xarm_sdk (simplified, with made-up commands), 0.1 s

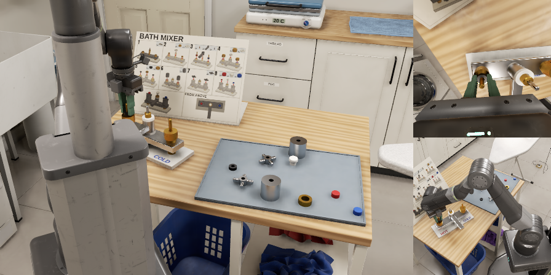R 570 -225 110, 0 0 -100, -88 -48 0, 21. Base. Camera -660 67 737, 78 -36 -51, -42 -91 0
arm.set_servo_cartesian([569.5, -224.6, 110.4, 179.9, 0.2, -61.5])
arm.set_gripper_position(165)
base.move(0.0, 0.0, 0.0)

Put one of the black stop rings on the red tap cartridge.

arm.set_servo_cartesian([569.5, -224.6, 107.0, 180.0, 0.1, -61.5])
arm.set_gripper_position(104)
base.move(-0.1, 0.2, 0.0)
